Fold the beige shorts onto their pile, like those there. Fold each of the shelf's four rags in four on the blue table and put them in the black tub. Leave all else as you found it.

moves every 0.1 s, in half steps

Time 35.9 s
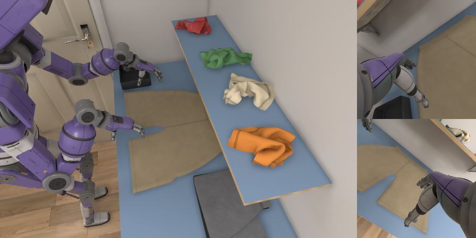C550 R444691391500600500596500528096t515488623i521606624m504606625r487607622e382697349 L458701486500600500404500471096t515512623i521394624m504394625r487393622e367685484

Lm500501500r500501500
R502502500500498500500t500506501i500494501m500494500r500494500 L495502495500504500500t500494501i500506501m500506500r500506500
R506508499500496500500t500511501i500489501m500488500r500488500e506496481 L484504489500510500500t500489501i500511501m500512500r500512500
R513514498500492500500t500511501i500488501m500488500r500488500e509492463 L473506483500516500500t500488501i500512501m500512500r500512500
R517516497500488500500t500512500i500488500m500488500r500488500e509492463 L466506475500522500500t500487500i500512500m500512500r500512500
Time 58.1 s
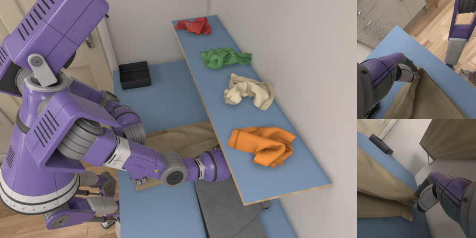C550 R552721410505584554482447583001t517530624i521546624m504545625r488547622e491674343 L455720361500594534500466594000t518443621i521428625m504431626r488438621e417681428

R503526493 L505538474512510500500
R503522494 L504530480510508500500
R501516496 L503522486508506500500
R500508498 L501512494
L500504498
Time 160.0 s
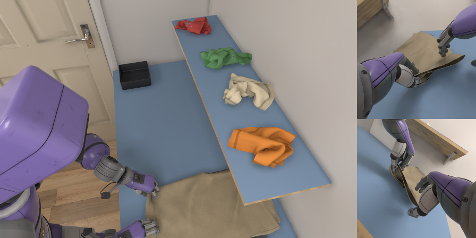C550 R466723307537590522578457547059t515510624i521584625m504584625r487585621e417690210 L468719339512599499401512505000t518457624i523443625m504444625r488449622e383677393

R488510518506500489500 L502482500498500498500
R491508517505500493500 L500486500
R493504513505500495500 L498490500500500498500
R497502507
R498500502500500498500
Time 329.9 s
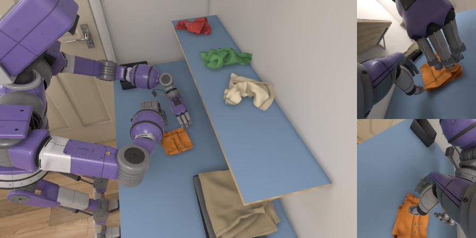C550 R475715416521596483493519598048t515516624i521579625m504578625r487579622e464647328 L501718427527594480470529591039t515480624i521426625m504426625r487425622e412669471

R486470432517526505500m500501500 L500492476511502506500
R489474431513528505500 L502496470511502508500
R489478429509530504500 L502498468511502508500
R487478426507532503500 L498500465509502506500
R487480426507532503500e468490421 L499500463509500506500
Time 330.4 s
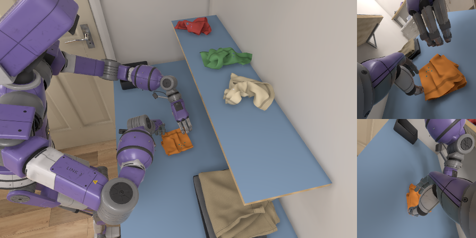C550 R471708397514599491520506598050t515514624i521579625m504579625r487580622e458647304 L501717419521597489470517594040t515480624i521426625m504426625r487425622e416667469

R492480423507532503500 L499500461509500508500
R494482426507530505500 L499500459509502508500
R499484429507532505500 L499502461509502508500
R505486430507532503500 L497502463509502506500
R509486432505532505500 L494504464509502506500
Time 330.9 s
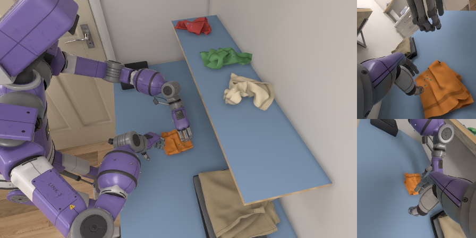C550 R469703376508600495549500587050t515514624i521579625m504579625r487580622e446643283 L500718409514599497470507595040t515480624i521426625m504426625r487425622e422666463

R512488435505532505500 L495504462509500506500
R516488434505532505500 L493512462509500506500
R518490434503530507500 L492516464507500505500
R518490434503532507500 L494520468507500505500
R518492438505532505500 L495522475507500505500
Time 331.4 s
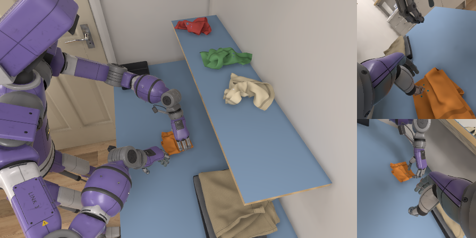C550 R473700359502600498573500569050t515514624i521579625m504579625r487580622e435637271 L498721400509599505470498595040t515480624i521426625m504426625r487425622e426666456

R519490444504530503500 L497524483
R519492451502528502500 L498524491502500502500
R519494463500522500500 L498522498
R515496472500516500500 L500518500
R509498485 L500510500
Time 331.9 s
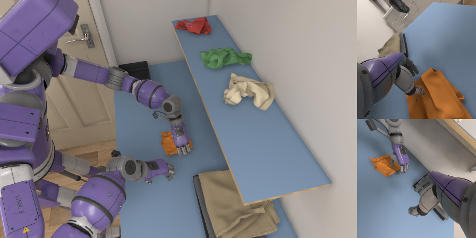C550 R478698347500600501587500550050t515514624i521579625m504579625r487580622e428633266 L497727397506600507470495595040t515480624i521426625m504426625r487425622e426667452

R503500496498502500500
hold
R500500502500500500500
L500502500
L500504500
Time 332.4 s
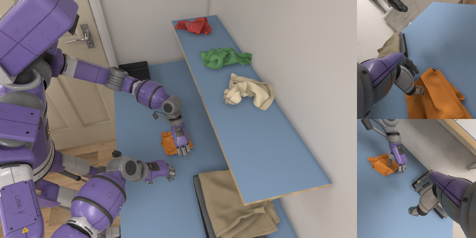C550 R478698346500600500587500549050t515514624i521579625m504579625r487580622e428633266 L497728397507600507470495595040t515480624i521426625m504426625r487425622e426667452

L500508500
L500510500
L500510500
L500508500
L500508500
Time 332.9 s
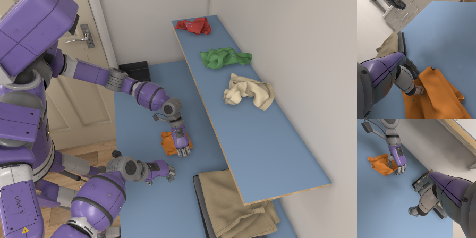C550 R478698346500600500587500549050t515514624i521579625m504579625r487580622e428633266 L497730397506600507470495595040t515480624i521426625m504426625r487425622e426668451

hold
hold
hold
Lt502486500m500509501r500510500
Li501508501
Lm500510500r500510500
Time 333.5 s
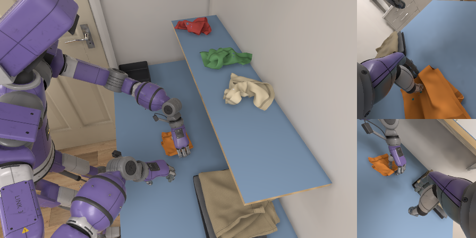C550 R478698346500600500587500549050t515514624i521579625m504579625r487580622e428633266 L497730397507600507470495595027t516471625i521427626m504432626r487432622e426668451

Lm500508499r500508500
Li500503500
hold
hold
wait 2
Lt500497500i499501499m500504500r500502500
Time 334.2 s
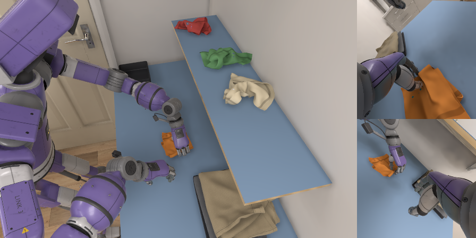C550 R478698346500600500587500549050t515514624i521579625m504579625r487580622e428633266 L497730397507600507470495595015t517467625i522433626m504440625r487440622e426668451

Lt502483496i499503499m500510497
Li500511499
hold
hold
hold
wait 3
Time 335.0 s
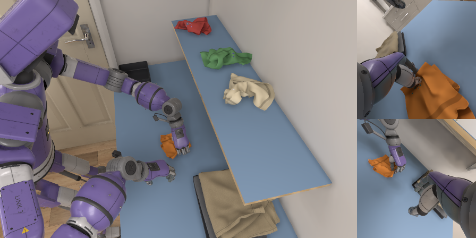C550 R478698346500600500587500549050t515514624i521579625m504579625r487580622e428633266 L497730397507600507470495595000t519455623i522440626m504448623r487442622e426668451

L500492502
L497480504e503488517
L499466506
L497458507
L495450513498498500500
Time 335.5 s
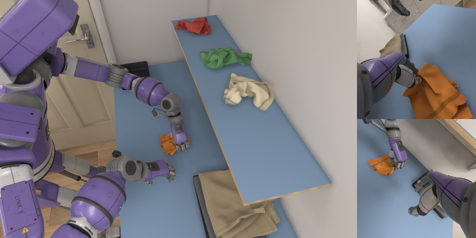C550 R478698346500600500587500549050t515514624i521579625m504579625r487580622e428633266 L497722399507599507470495595000t519455623i522440626m504448623r487442622e426665455

L493448517
L490450519496496501500
L488452520496496501500
L485454524496494501500
L483454527496492501500
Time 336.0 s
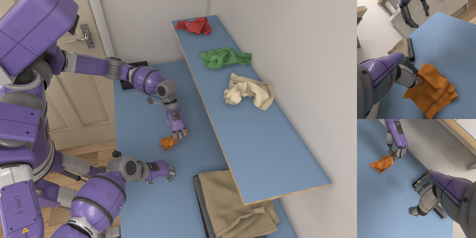C550 R478698346500600500587500549050t515514624i521579625m504579625r487580622e428633266 L493709405506600504466498594000t519455623i522440626m504448623r487442622e423662465

L481458527498490502500
L478460529498488502500
L478466529498488502500
L478470529498490502500
L481478523498492502500
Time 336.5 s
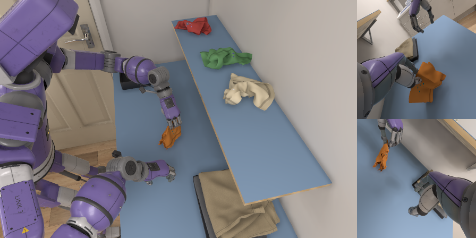C550 R478698346500600500587500549050t515514624i521579625m504579625r487580622e428633266 L487699412506600503456500590000t519455623i522440626m504448623r487442622e417660475

L487486518500494502500
L492494509
L498498502
hold
hold
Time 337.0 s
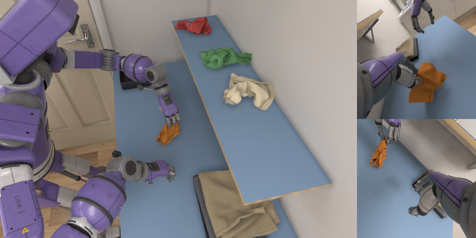C550 R478698346500600500587500549050t515514624i521579625m504579625r487580622e428633266 L486698414505600503455500589000t519455623i522440626m504448623r487442622e415659477

hold
hold
hold
hold
hold
